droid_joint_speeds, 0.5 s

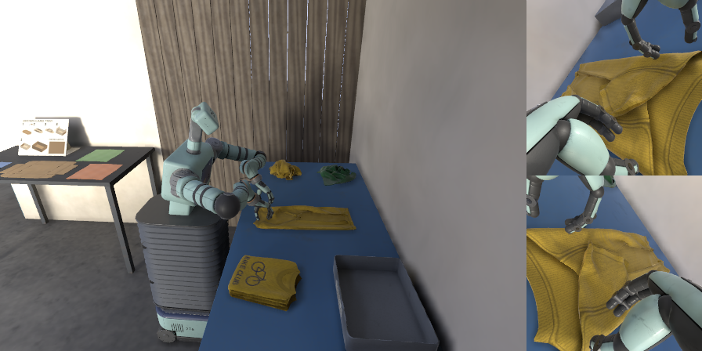R joints 93 66 -88 141 65 -79 107, 422 -104 53, 0 0 -100, 92 40 0, 35, tips 12 16 104, 18 63 105, 4 63 105. L joints 69 44 -60 136 76 -116 112, 415 43 54, 1 0 -100, -93 36 -1, 33, tips 13 -17 104, 18 -62 105, 3 -63 105. Torso joints 166. Base. Camera 566 -1331 848, -10 90 -42, 99 10 -2

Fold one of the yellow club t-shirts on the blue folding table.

[0.00, 0.00, 0.00, 0.00, 0.00, 0.00, 0.00, 0.57, 0.000, 0.000, 0.000, 0.000, 0.000, 0.000, 0.000, 0.000, 0.000, 0.01, -0.02, -0.02, 0.00, 0.00, -0.02, 0.03, 0.58, 0.000, 0.000, 0.000, 0.000, 0.000, 0.000, 0.000, 0.000, 0.000, 0.000, 0.000, 0.000, 0.000]
